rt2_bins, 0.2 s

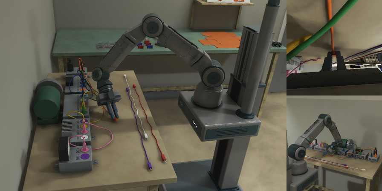R 550 40 823, -22 70 -67, -95 -32 -3, 11. Base. Camera 715 1209 1580, -22 -85 -48, -97 22 5

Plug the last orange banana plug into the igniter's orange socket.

0 130 120 150 112 109 142 255 128 128 128
